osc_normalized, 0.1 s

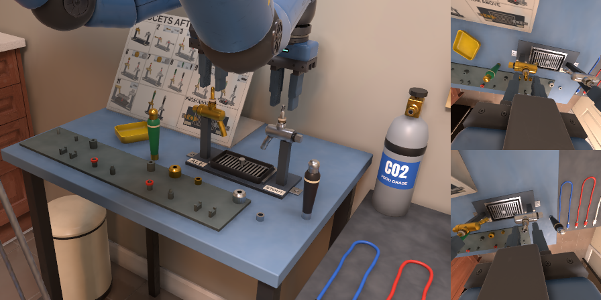R 642 -90 1036, 0 0 -100, 1 -100 0, 28. L 641 80 1036, 0 0 -100, 0 -100 0, 28. Base. Camera -143 -435 1360, 76 46 -46, 54 -84 4

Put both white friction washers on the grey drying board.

[0.000, 0.000, -0.023, 0.000, 0.000, 0.000, 0.42, 0.003, 0.000, -0.022, 0.000, 0.000, 0.000, 0.40, 0.000, 0.000, 0.000]
